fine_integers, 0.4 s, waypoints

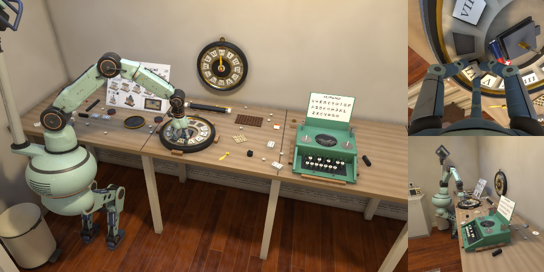R 190 -550 826, 2 -1 -100, 48 -88 2, 30, tips 0 -25 147, 14 8 144, -23 15 147. Base. Camera -1072 -1047 1858, 77 22 -60, 27 -96 -2
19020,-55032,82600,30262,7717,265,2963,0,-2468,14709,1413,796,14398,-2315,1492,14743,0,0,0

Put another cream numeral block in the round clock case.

19138,-55070,81903,30371,8114,-1038,1548,0,-1895,14501,1592,896,14497,-1622,601,14348,-8,-4,0
